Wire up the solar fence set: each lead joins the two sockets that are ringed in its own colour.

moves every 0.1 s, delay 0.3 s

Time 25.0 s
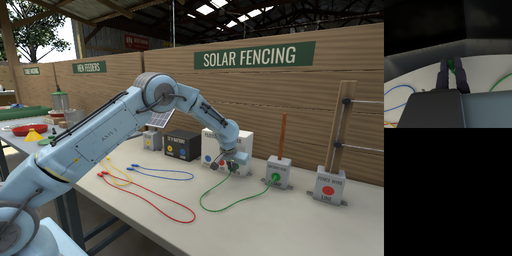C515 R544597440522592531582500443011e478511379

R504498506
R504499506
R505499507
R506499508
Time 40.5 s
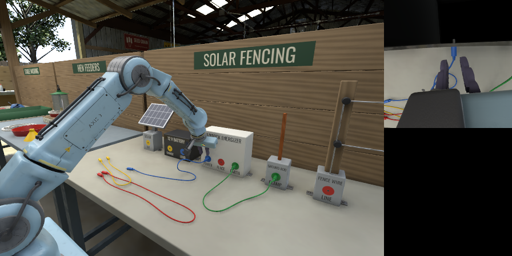C515 R513585460518590540592499460022e460500386

R470498497500482501500
R468501500500482501500
R468503502500482500500
R468504502500481500500
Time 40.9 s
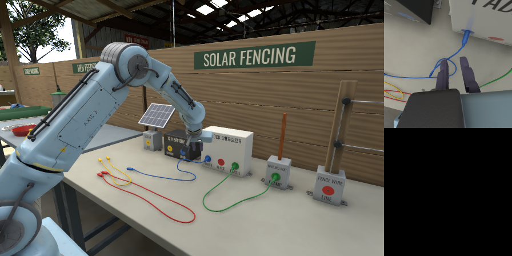C515 R504580455506590543599499487022e461494376

R468504501500481501500
R469503501501482501500
R468503501501482500500
R468503501500482500500
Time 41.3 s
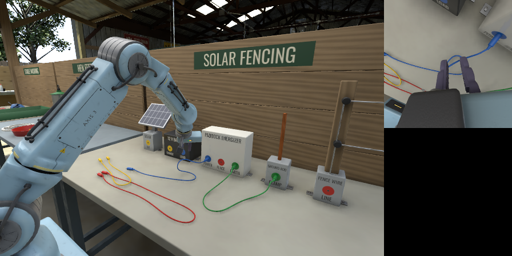C515 R490581456494590543599499515022e462492372

R468503501500482500500
R468503501500482501500
R468503500500482501500
R469503501500482500500
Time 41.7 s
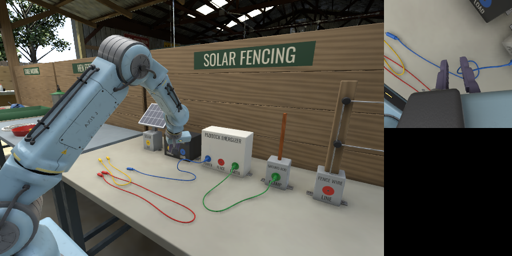C515 R476582456483590540591499541022e463492371

R469503501500482500500
R468503501500481500500
R469504500500482500500
R469504500500482501500
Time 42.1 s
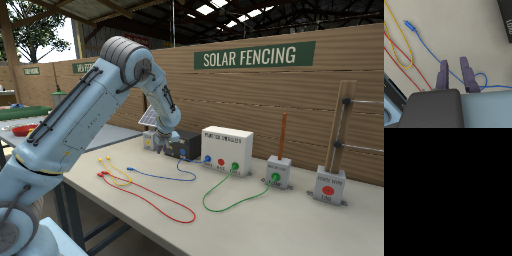C515 R462584456472590534576500565022e463493372

R469505500500482501500
R470506500500482500500
R472510500500482500500
R476515501500483500500
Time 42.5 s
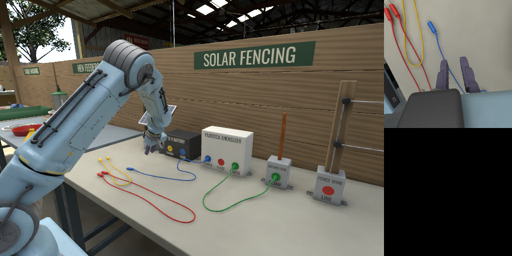C515 R448585456464590525556500583022e463495375

R482520501500489500500
R487521501500495500500
R494514501
R498506501
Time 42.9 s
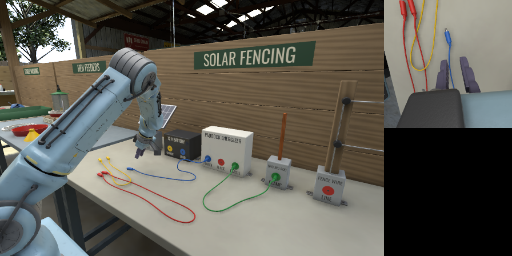C515 R437591456459590514533500594022e463498380

hold
hold
R493506502500499500500
R485512504500498500500
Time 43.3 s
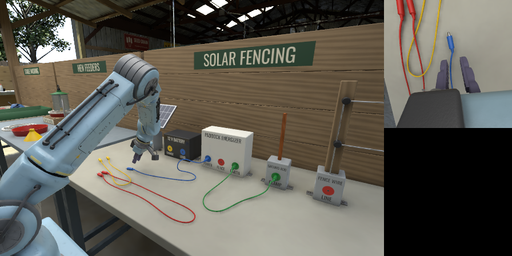C515 R434596456458590513531500595022e464502384

R482518506500498500500
R484522505500498500500
R491521503
R497517501
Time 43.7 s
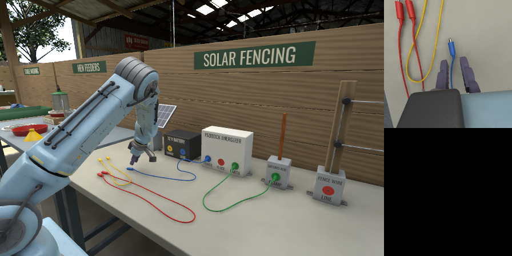C515 R430599457458590513529500596022e463503386

R500509499
hold
hold
R500501500500500500478
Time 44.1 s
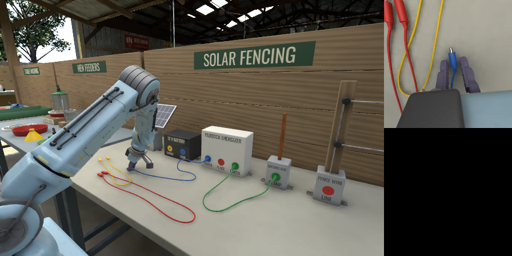C515 R427607458458590512528500596022e463508392

hold
hold
hold
hold
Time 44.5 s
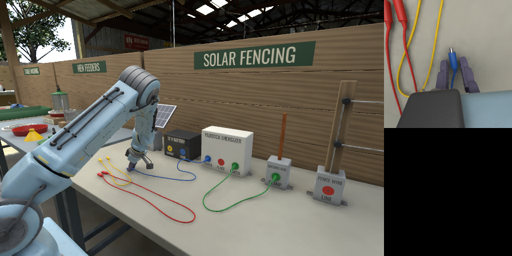C515 R427608458458590513528499596017e463508392

hold
R500499500
R501491501500503500500
R503482501500507500500
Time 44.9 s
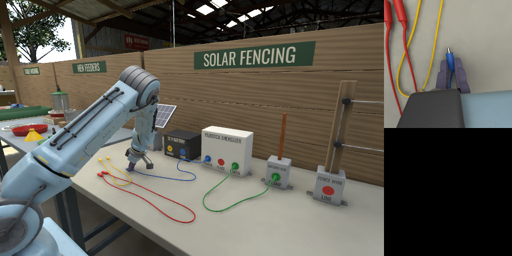C515 R427608458458590512528500596011e463508392

R506479502500512500500
R509481503499517500500
R513483504500518500500
R514485504500518500500
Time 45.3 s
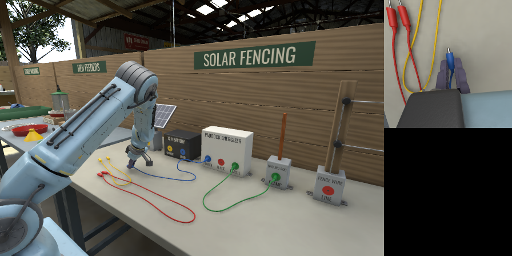C515 R428602458459590516535499594011e462505390

R516486505500519500500
R517487505500518500500
R519489505500518500500
R519490505500519500500
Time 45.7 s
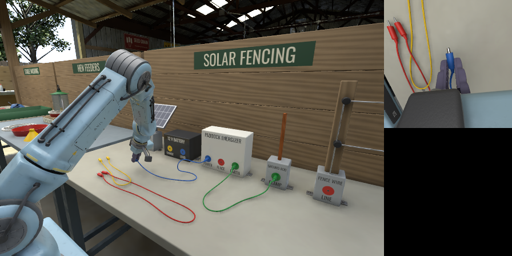C515 R433595460465590526559500581011e459499385

R519491506500519500500
R520492505500518500500
R521492505500518500500
R520493505500518499500
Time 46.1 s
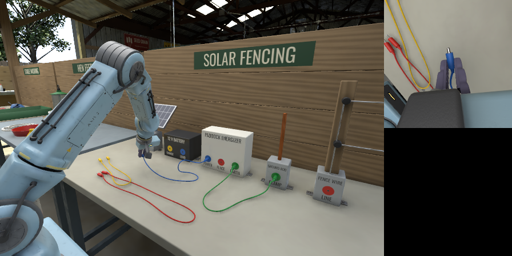C515 R441590462473590535579500561011e455494382

R520494505500518499500
R521494505500518500500
R522494505500519500500
R521496505499519500500
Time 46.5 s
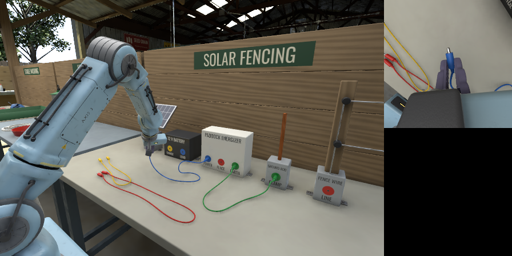C515 R450587465484590541593500537011e451491381

R521497505500518499500
R522498505500518499500
R522501506500519500500
R520504508500519500500
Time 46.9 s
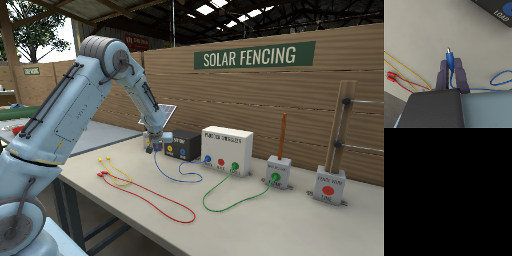C515 R460585467495590543600500510011e446489383

R518507509500518500500
R516509510500518499500
R514513510499518499500
R511514511500519500500
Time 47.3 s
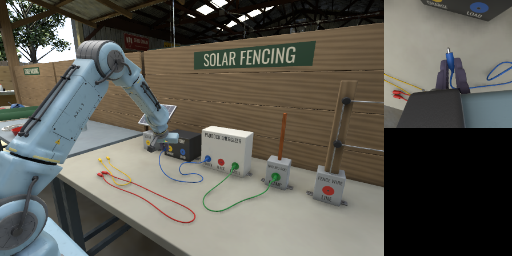C515 R469586470508590543598500482011e441490387

R510515511500518500500
R511514511500517500500
R511514514500511500500
R511513514500505499500
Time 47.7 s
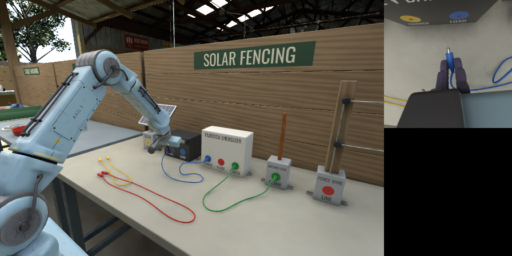C515 R474591475519590539589500455011e434495397

R507508509
R502502503500500500500
hold
hold
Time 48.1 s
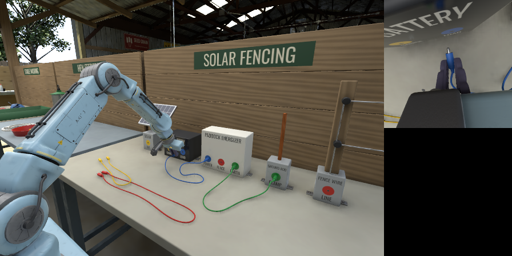C515 R479597481525590536582500443011e431503406

R500500500
R502499500
R504499500
R506499500
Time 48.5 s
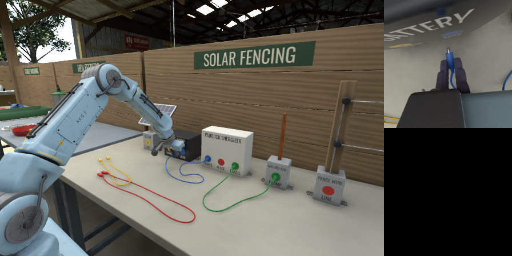C515 R479597481525590536582500443011e431504406

R506499500
R505499500
R505499501
R505499503
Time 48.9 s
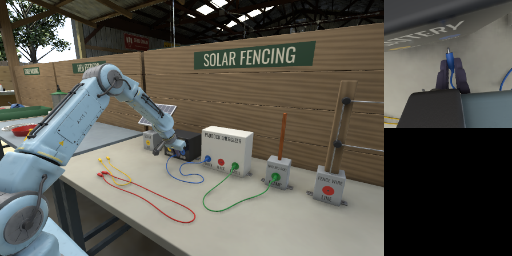C515 R481596481525590536582500443011e432505406

R504500504
R503500505
R503500504
R503500504
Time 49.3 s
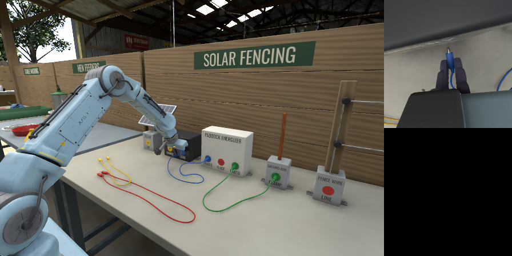C515 R483596482525590536582500443011e434505406

R503500505
R504500505
R504500506
R505500507
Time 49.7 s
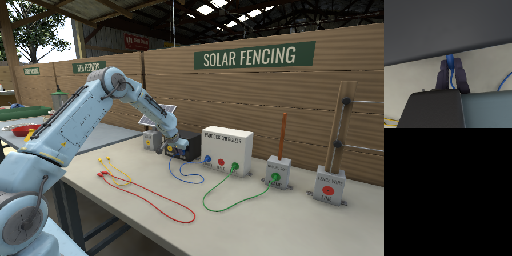C515 R484596484525590536582500443011e434507407

R506501508
R507501510
R508501511
R507500509
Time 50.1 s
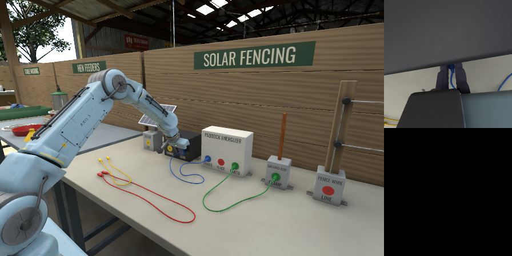C515 R485596485524591535582500443011e435508408

R506500508
R504500506
R503500504
R502500502
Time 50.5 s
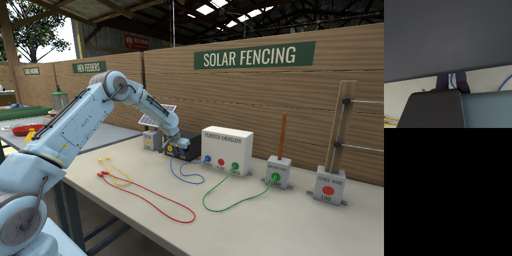C515 R485596486524591534582500443011e435510409

R501500502
hold
hold
R500500500500500500500
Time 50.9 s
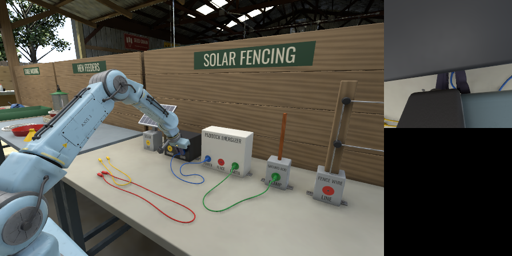C515 R485596486524590535582500443011e435509409

hold
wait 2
R500500500500500500510
hold
hold
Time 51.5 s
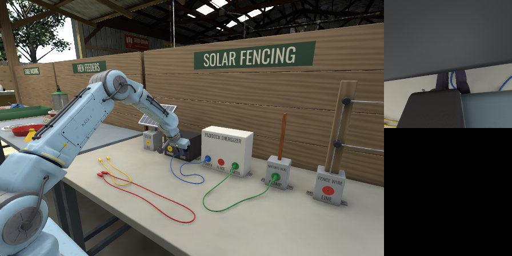C515 R485596486524590535582500443011e435509409

hold
R499496499500499500500
R496485498501497499500
R491473494501493499500
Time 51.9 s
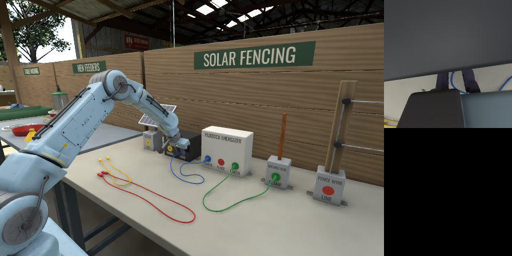C515 R485596486524590535582500443022e435509409

R485466485500488500500
R478466480500484501500
R466477485500483500500
R455490494500482500500
